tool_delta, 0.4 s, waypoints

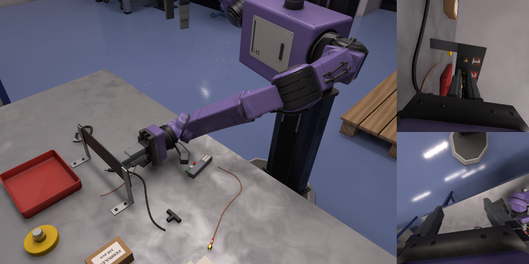R -72 342 1001, 0 100 0, 49 0 -87, 94. L -194 545 554, -73 0 -68, -2 -100 2, 12. Base. Camera 623, 0 63 78, 100 1 0

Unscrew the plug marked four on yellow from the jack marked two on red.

R501500500500500500500 L500500498500500615511 B500500500
